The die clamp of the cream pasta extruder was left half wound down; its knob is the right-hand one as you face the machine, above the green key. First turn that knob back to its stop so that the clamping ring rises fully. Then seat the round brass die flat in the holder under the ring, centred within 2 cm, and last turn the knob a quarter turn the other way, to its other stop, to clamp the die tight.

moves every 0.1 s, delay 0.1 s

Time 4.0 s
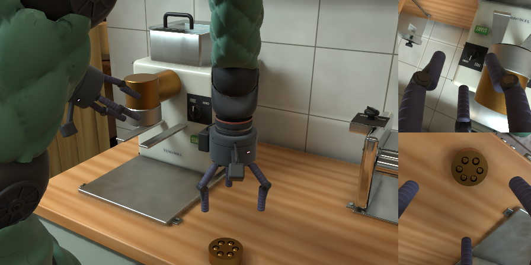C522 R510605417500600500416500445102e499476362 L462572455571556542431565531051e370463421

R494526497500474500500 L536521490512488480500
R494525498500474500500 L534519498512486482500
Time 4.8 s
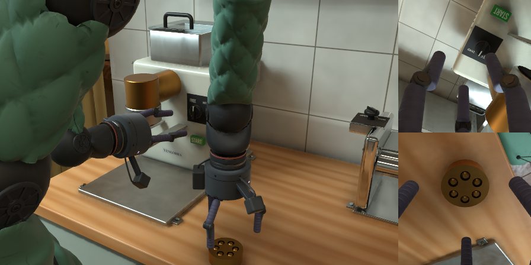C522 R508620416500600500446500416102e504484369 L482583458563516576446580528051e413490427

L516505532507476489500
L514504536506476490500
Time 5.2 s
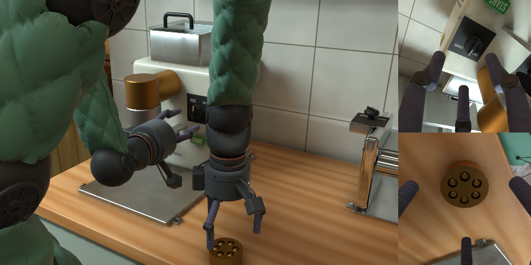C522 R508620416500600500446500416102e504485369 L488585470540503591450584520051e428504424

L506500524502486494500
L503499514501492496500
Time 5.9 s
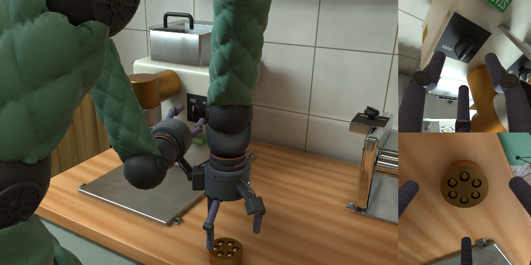C522 R508620416500600500446500416102e504485369 L489586476529499596452586515051e432508425

hold
R498497500 L498498500
L497497500
hold
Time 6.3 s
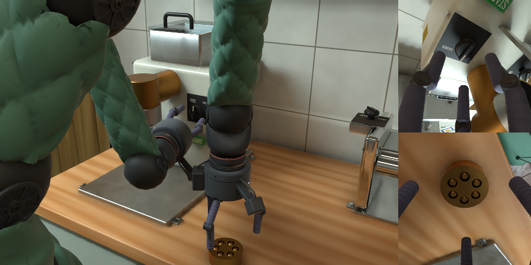C522 R508620416500600500446500416102e504485369 L489586476529499596452586515051e432508425

hold
hold
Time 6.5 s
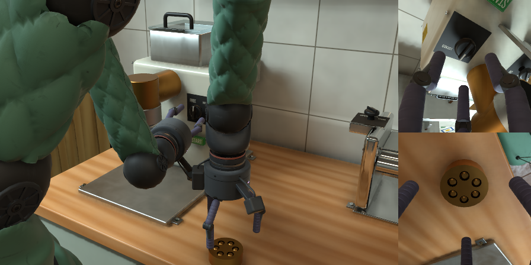C522 R508620416500600500446500416102e504484369 L489585476529499596452587515051e432508425

R499499499 L499498502
R499505499 L503499511
R499512499 L506499523
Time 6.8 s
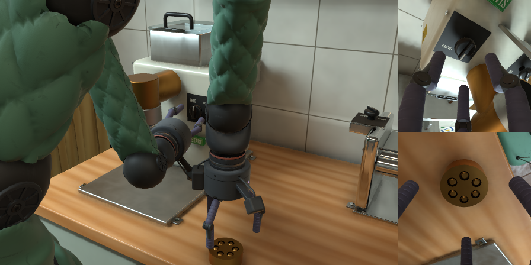C522 R508620416500600500446500416102e504485369 L489585476529499596452586515051e431508425

R499521499 L508499532
R499527500 L509499535
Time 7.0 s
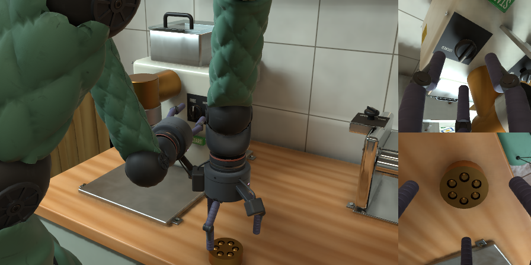C522 R508621416500600500446500416102e504485370 L490585479529499596452587515051e431509426

R499527500 L508498531
R499523499500501499500 L506498524
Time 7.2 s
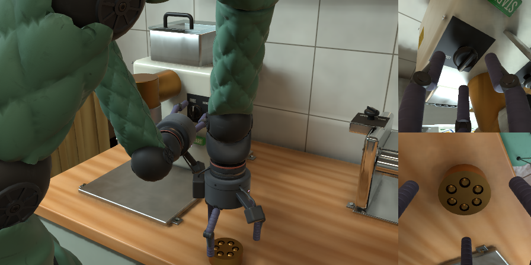C522 R508625416500600500446500416102e506489371 L492585484528499596452587515051e431510429

R499515499
L500499506
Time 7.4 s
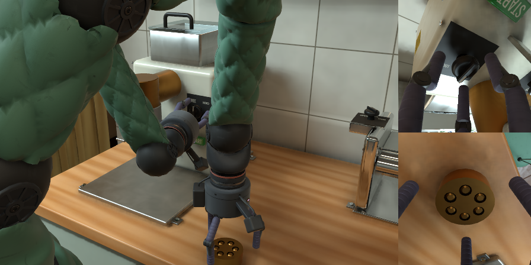C522 R509630416500600500446500416102e507492373 L493585489528499596452587515051e430511431

hold
hold
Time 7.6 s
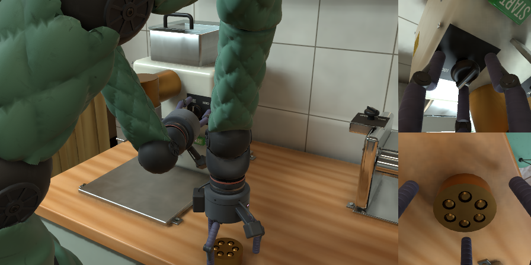C522 R509632416500600500446500416102e507494374 L494585490529499596452586515051e430511432

hold
R499499500500500500460 L499498501500500499469
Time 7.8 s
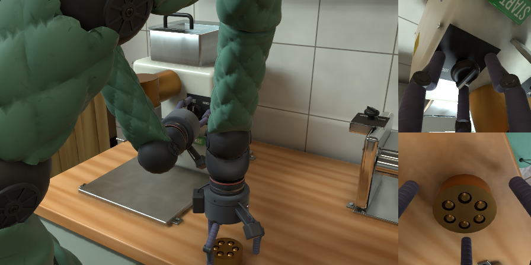C522 R508632416500600500446500416102e507494374 L494585490529499596452587515052e430511432

R499498500500500500460
R499498500500500500460
hold
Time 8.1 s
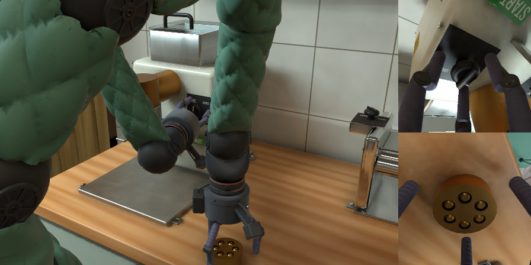C522 R509632416500600500446500416099e507494374 L494585490529499596453587516046e430511432

R498499499500500500460
R498499499500500500460 L499497500
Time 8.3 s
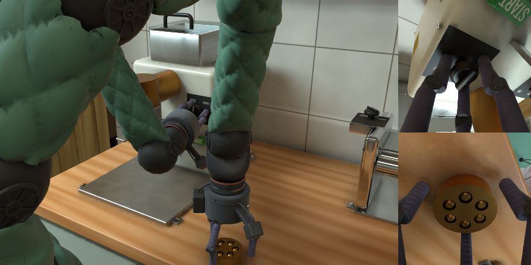C522 R509632416500600500446500416076e507494374 L494586491529499596453587515034e430512432

R499499499500500500490
R498499499500500500490
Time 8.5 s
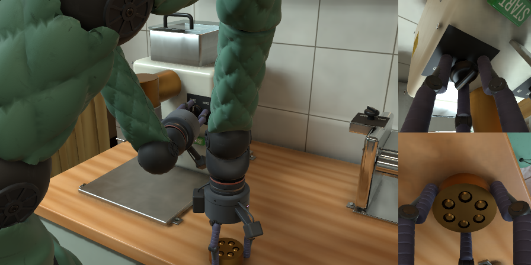C522 R509632416500600500446500416067e507494374 L493586491529498596453587515034e430512432

R499497499500500500490 L499497500499500500500
R499487500 L499497501497500497500
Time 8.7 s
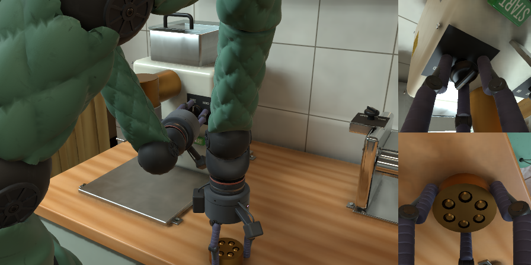C522 R509632416500600500446500416066e507494374 L493586491529498596453587515034e430512432

R501474502 L499497501494501493500
R506456507 L500498501491501488500
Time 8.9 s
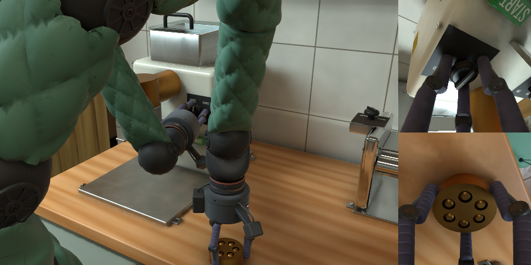C522 R508631416500600500446500416066e507493374 L493586491528499596454588515033e430512432

R510445512 L500497501488501483500
R514439518500499500500 L500497501487500481500
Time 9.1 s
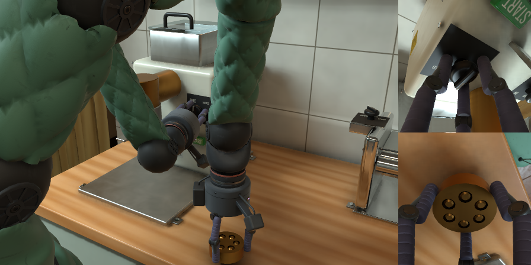C522 R510624417500600500446500416066e505487371 L493586491529501596460591511033e429510432

R517438522 L500497501486500480500
R519437523 L499497501486500479500
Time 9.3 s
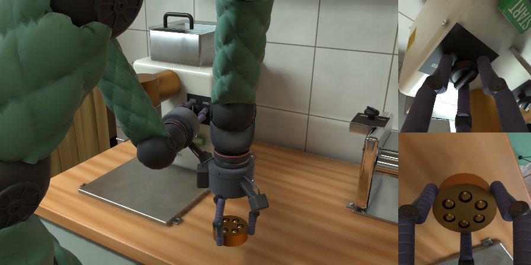C522 R512615420500600500446500416066e503482369 L493586491529505596470595505033e428508432

R518439523 L499497501486500479500
R514444518 L499497501486500479500
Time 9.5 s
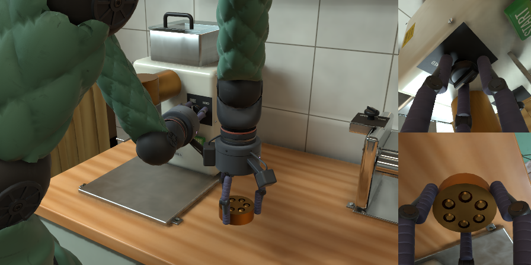C522 R514608422500600500446500416066e502479368 L493586491530507595478597500033e428508431

R509452513 L499497501486500479500
R504467506 L499497501486500479500
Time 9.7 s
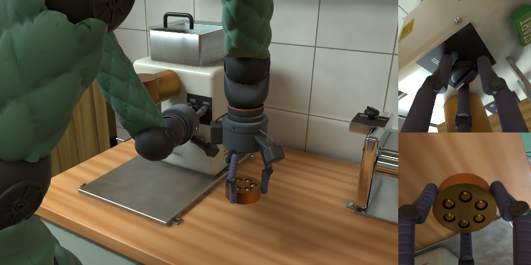C522 R518597426500600500446500416066e500475365 L493586491531512594491599491033e426505431

L499497501486500479500
R499491501 L499497501486501479500
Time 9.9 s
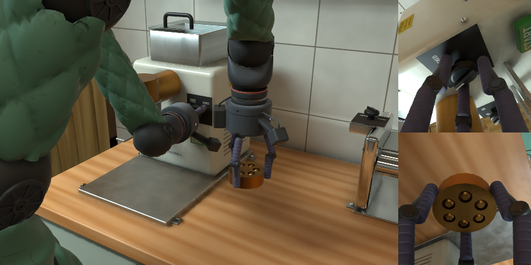C522 R519593427500600500446500416066e499474364 L493586491532514594499599486033e425504431

L499497501486501479500
L499497501488501481500
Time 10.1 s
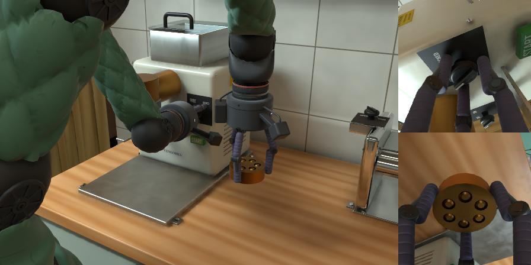C522 R519592427500600500446500416066e499473364 L494586491534518592513596477033e423502431

L499497501490501484500
L499497501493501489500
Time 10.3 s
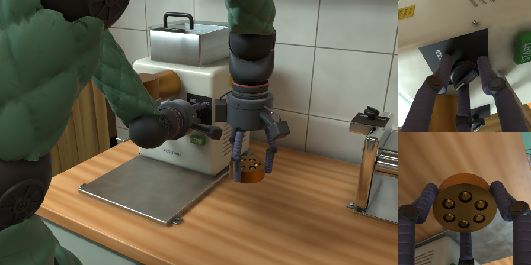C522 R519591427500600500446500416066e499473364 L494586491536520591522593471033e421501432

hold
hold
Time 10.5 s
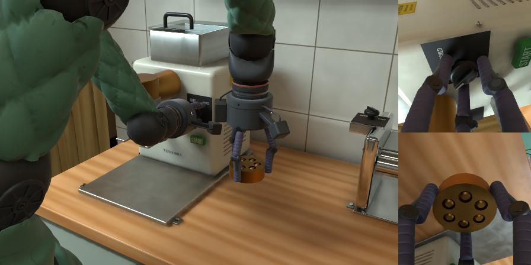C522 R519591427500600500446500416066e499473364 L494586491537521590527591468033e421501432

hold
hold
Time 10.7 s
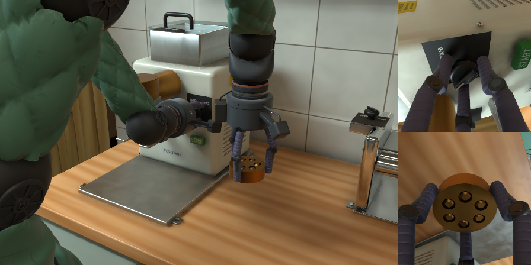C522 R519592427500600500446500416066e499473364 L494586491537521590528590467033e421500432

L499497501499500499524
hold
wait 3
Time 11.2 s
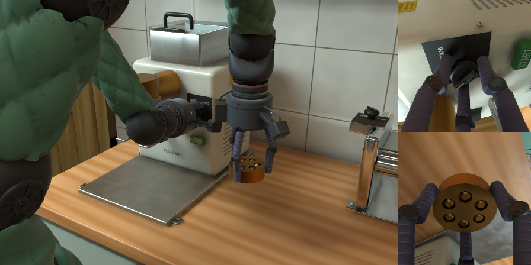C522 R519592427500600500446500416066e499473364 L494586491537521590528590467035e421500432

L499498501
hold
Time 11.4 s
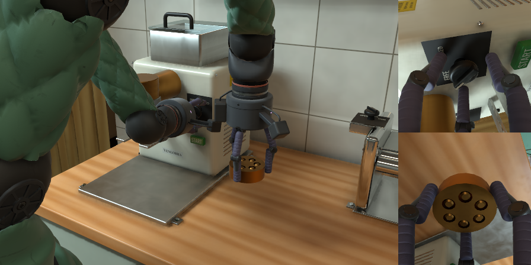C522 R519592428500600500446500416066e499473364 L493586491538522590528590466056e420500432

hold
L498498498
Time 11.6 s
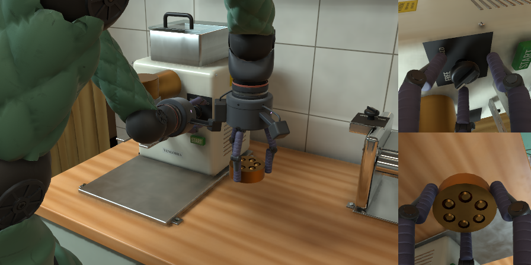C522 R519592427500600500446500416066e499473364 L494585491538522590529590466056e420500432

L494497489
L490496477500501500500
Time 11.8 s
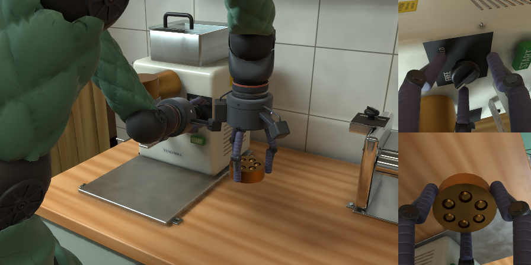C522 R519592427500600500446500416066e499473364 L494585491538522590529590466056e420500432

L486498461502502501500
L483501450504503503500
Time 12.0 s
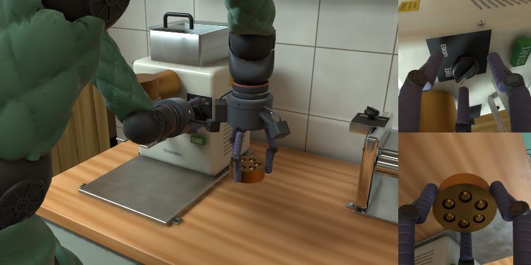C522 R519592428500600500446500416066e499473364 L492585487538522590528590466057e420499431

L483504445509505506500
L484507445513507509500
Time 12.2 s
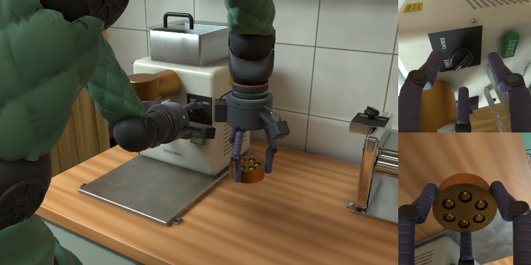C522 R519591427500600500446500416066e499473364 L489585477540520590525591469057e421498426

L485510447516508511500
R497497501 L485511448517509511500
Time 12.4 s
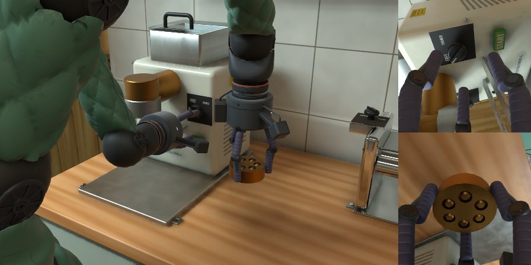C522 R519592427500600500446500416066e499473364 L488586471542516589521594473057e421498424

R490497510 L484511449518509511500
R481497521 L482509451517509511500
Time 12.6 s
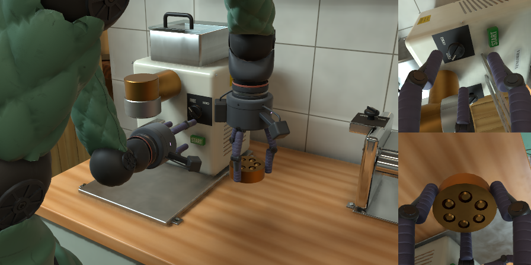C522 R519592428500600500446500416066e499473364 L485588463545511588513597481057e424501421

R470497536 L482507456516509510500
R461497547 L483504465513507508500
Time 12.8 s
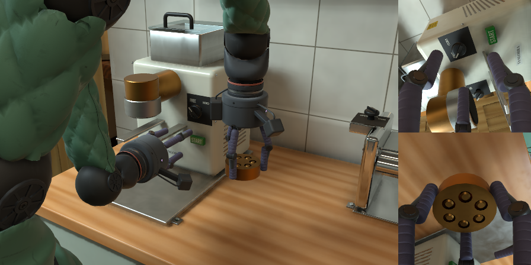C522 R516591431500600500446500416066e498474365 L483590455549506587507599490057e426504418

R455497554 L488501477509505505500
R453498556
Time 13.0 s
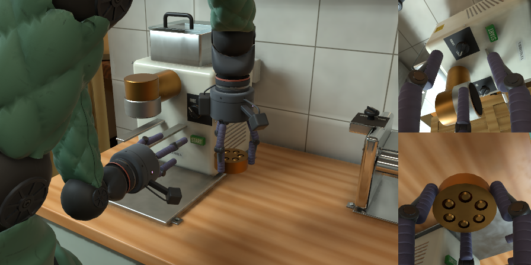C522 R510591439500600499446500416066e496475371 L480591449553502585502600497057e427506416

R452498553 L496499495
R451498547
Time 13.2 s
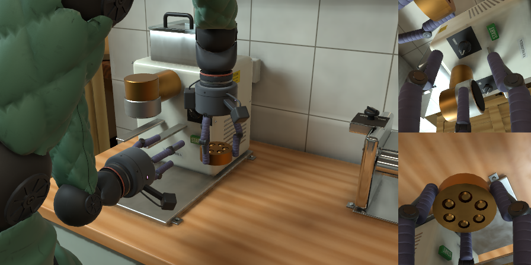C522 R503592448500600499446499416066e493477377 L479591448554500584501600499057e428507415

R451497528
R452497507
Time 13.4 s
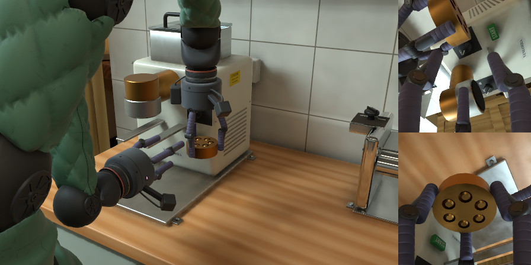C522 R494592457500600499446500416066e488479386 L479591448554500584501600500057e428508415

R459497486
R467497475
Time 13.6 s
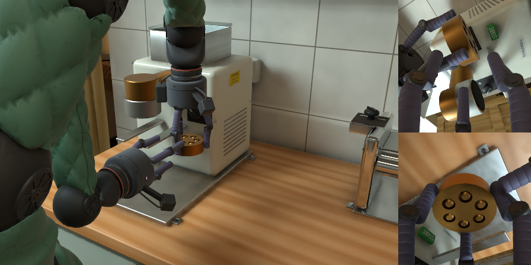C522 R486592456501600500446500416066e485478386 L479591448554500584501600500057e428508415

R476497473
R483497477
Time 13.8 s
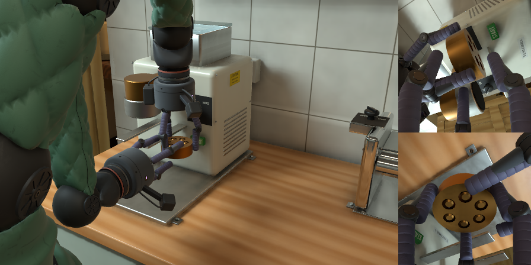C522 R483592453501600500446500416066e484476385 L479591447554500584501600500057e428508415

R490497485
R494497492
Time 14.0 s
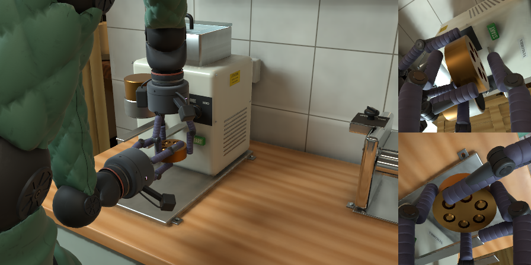C522 R480592449500600500446500416066e483474382 L479591447554500584501600500057e428508415

hold
hold
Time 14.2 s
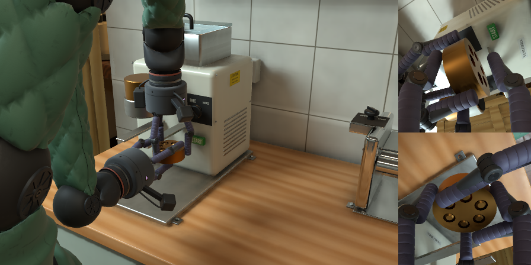C522 R480592448500600500446500416066e483474381 L479591448554500584501600500057e428508415

R499497499
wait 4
L499499498
hold
hold
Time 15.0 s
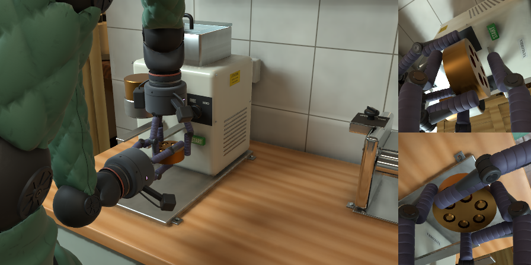C522 R480592448500600500446500416066e483474381 L479591447554500584501600500057e428508415

L499498499
hold
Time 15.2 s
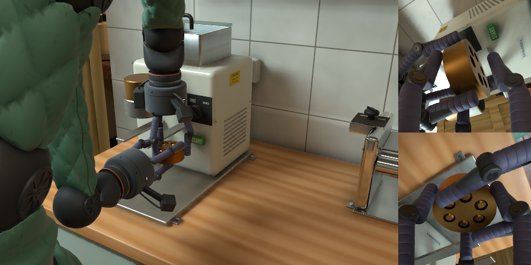C522 R480592448500600500446500416066e483474381 L479591447554500584501600500057e428508415

hold
L499498499500500500460
L499498499500500500460
L499498499500500500460
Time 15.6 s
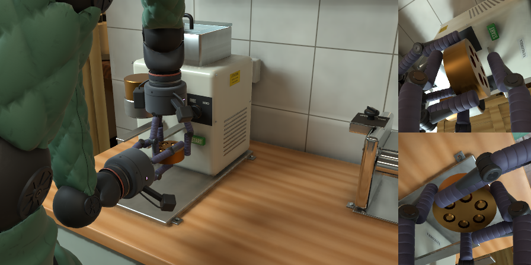C522 R480592448500600500446500416066e483474381 L479591447554500584501600500057e428508414

L499499500500500500460
L499499500500500500468
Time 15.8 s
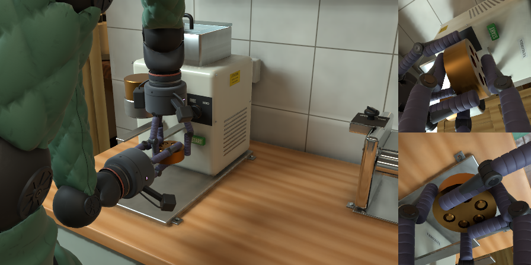C522 R480592448500600500446500416066e483474381 L479591447554500584501600500036e428508414

hold
hold
hold
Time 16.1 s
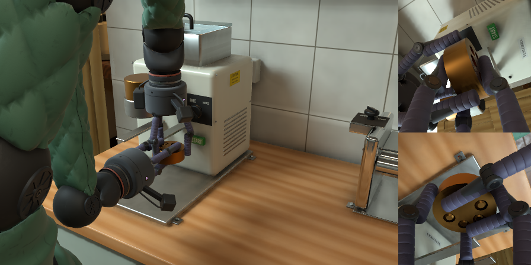C522 R480592448500600500446500416066e483474381 L479591447554500584500600500035e428508415

R499498499501500500519
hold
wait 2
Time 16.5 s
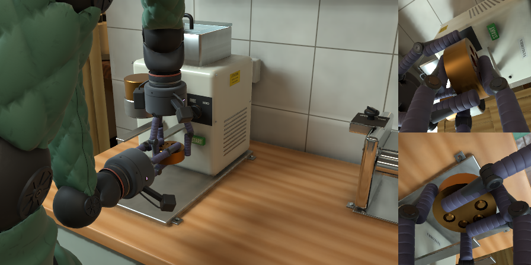C522 R480592448500600500446500416066e483474381 L479591447554500584500600500035e428508415

hold
L499496499
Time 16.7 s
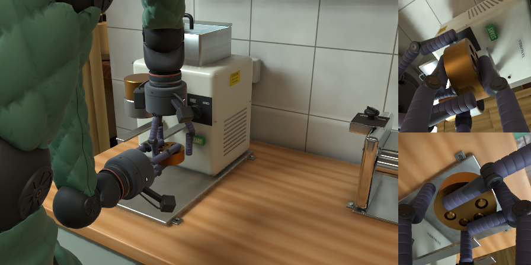C522 R480592448500600500446500416078e483474381 L479592447554501584500600499035e428508415

hold
hold
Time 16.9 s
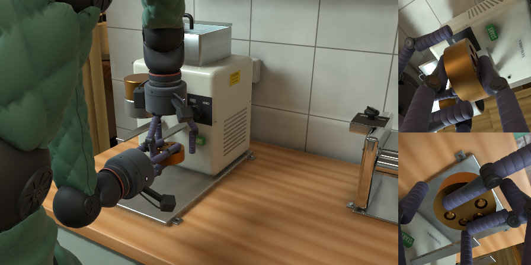C522 R480592448500600500446501416085e483474381 L479592447554501584500600499035e428508415

R499491499
R498478499
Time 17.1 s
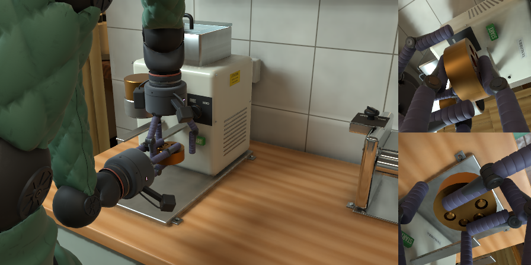C522 R480592448500600500446500416085e483474381 L479591447554501584500600499035e428508414

R501462497
R505448493
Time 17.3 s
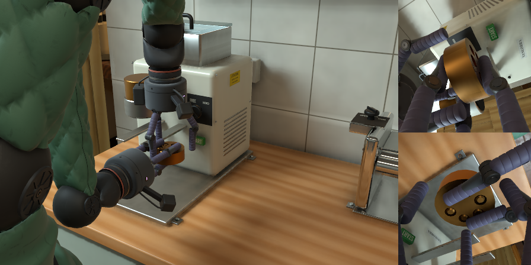C522 R480588448500600501446501416085e483473380 L479591447554501584500600499035e428508414

R517448484
R531459472
